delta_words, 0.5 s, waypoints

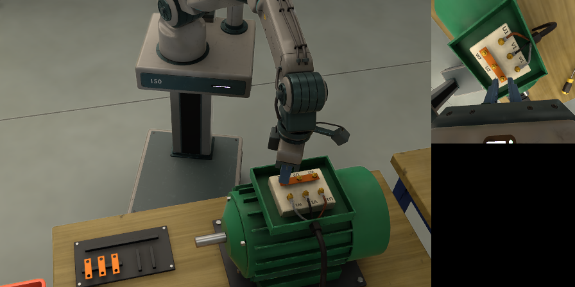R 167 823 670, -1 100 -1, -24 -2 -97, 19. Camera 1128, 2 74 67, 100 -3 0

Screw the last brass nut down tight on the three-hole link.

R left 9 up 52 away 25 tipnear 18 tipright 7 open 41
